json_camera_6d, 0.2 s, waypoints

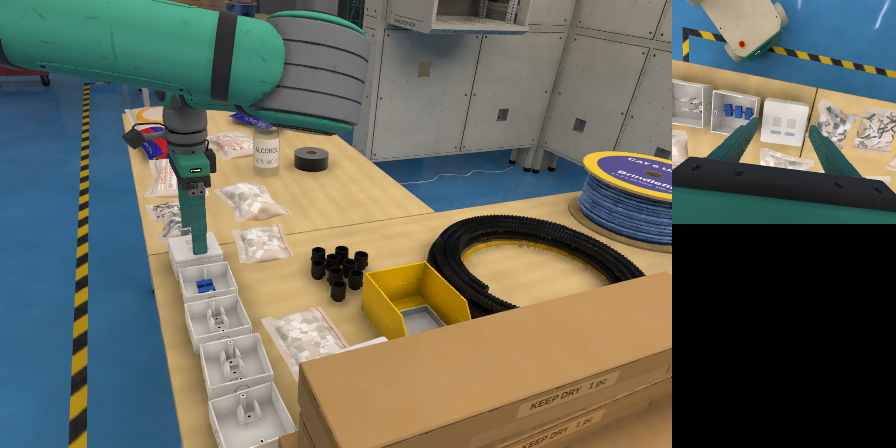R -264 18 907, -7 88 47, -44 -45 78, 94. Camera 529, 7 -88 -47
{"arm": {"position": [-0.264, 0.018, 0.907], "rotation": [-0.897, 0.151, -0.416, -0.437, -0.449, 0.779], "gripper": 0.094}}

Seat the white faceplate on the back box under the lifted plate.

{"arm": {"position": [-0.261, -0.021, 0.886], "rotation": [-0.897, 0.151, -0.416, -0.437, -0.448, 0.780], "gripper": 0.128}}
